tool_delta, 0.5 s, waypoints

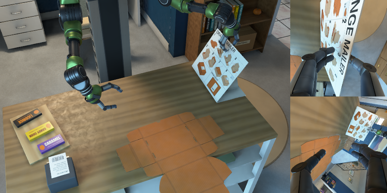R -159 1050 1072, 82 50 27, 30 -79 54, 65, tips 0 -42 146, 12 40 147, -12 40 147. L 434 1010 1415, 0 100 0, 94 0 33, 21, tips 0 20 146, 12 -18 147, -12 -19 147. Base. Camera 1241, -1 70 72, 100 2 0

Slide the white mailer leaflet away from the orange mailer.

R484509492500500500501t500500500i500501500m500501500 L500499483500500500507t500503500i500496500m500496500 B500500500
